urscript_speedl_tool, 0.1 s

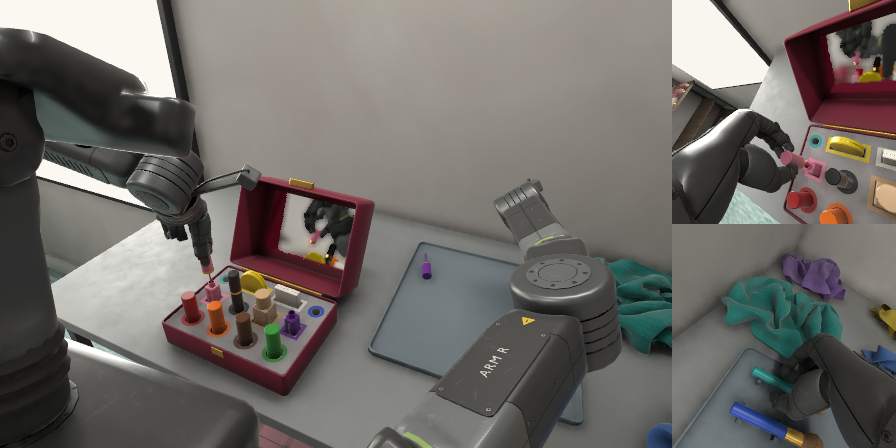R 433 533 613, 8 98 19, 92 0 -39, 13, tips 15 27 124, 15 66 126, 7 44 74, -10 40 66, -21 39 59. L -225 411 561, 1 100 1, 32 1 -95, 13, tips 16 -32 125, 24 -60 125, 7 -59 125, -10 -43 57, -22 -41 52. Base. Camera 559, 0 53 85, 100 0 0

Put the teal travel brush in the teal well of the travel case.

speedl(in_tool([0.000, 0.000, 0.000, 0.00, 0.00, 0.00]), a=5) # right
rq_move(222) # right
set_thumb([0.000, 0.000, 0.000]) # right
set_index([0.000, 0.000, 0.000]) # right
set_middle([0.000, 0.000, 0.000]) # right
set_ring([0.000, 0.000, 0.000]) # right
set_little([0.000, 0.000, 0.000]) # right
speedl(in_tool([0.007, 0.005, 0.078, 0.00, 0.00, 0.00]), a=5) # left
rq_move(255) # left
set_thumb([-0.012, 0.000, 0.000]) # left
set_index([0.000, 0.000, 0.000]) # left
set_middle([0.000, 0.000, 0.000]) # left
set_ring([0.000, 0.000, 0.000]) # left
set_little([0.000, 0.000, 0.000]) # left
set_base([0.000, 0.000, 0.00])
